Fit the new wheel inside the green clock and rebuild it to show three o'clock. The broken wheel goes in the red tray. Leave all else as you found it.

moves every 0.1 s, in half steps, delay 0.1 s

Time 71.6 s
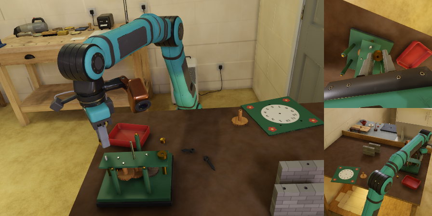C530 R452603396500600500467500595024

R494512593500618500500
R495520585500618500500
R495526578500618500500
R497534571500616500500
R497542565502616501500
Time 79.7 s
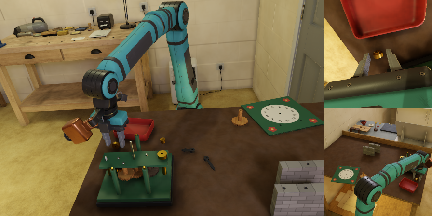C530 R449634425499600504596501474042

hold
hold
hold
R501496503501500503460
R501496503501500503460
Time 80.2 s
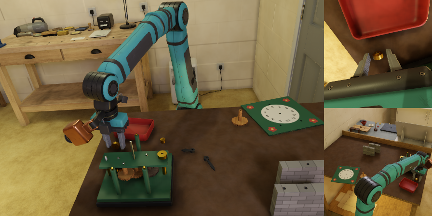C530 R449634425499600504596502474034

R501498503500500500466
hold
hold
hold
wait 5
R502470501488494498500
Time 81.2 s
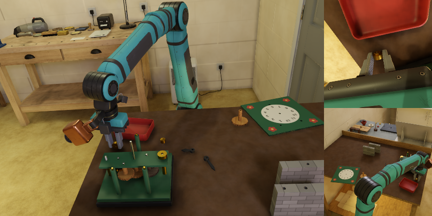C530 R449634425499600504596502474024

R504442501475490494500
R506418515455484489500
R509414530443482487500
R511430554435478487500
R514446577432478488500
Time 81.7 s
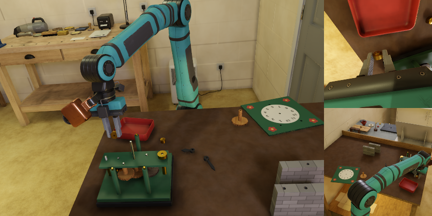C530 R450620430509595471598487488024

R516466596432478490500
R516478611431480492500
R516484617432482494500
R516488621432484496500
R516492617432484496500
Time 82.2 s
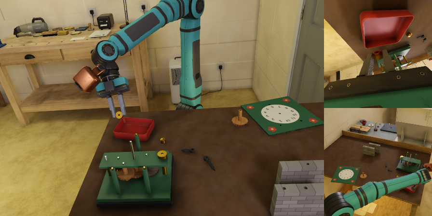C530 R453616451519573435598481508024

R516500611431486498500
R513514595430486500500
R511528580430488502500
R509546560430490502500
R506562546430492502500
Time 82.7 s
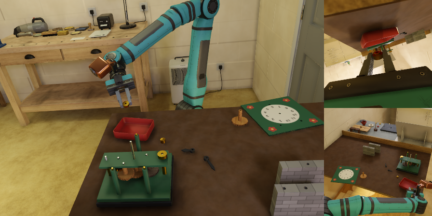C530 R456620470526534410596490524024

R502570530440496503500
R501568517453498503500
R501546509470498501500
hold
hold
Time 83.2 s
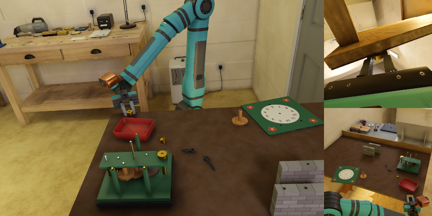C530 R456632474528504404596499528024

hold
R502498501
hold
R502502501
R502506501
R502508501
hold
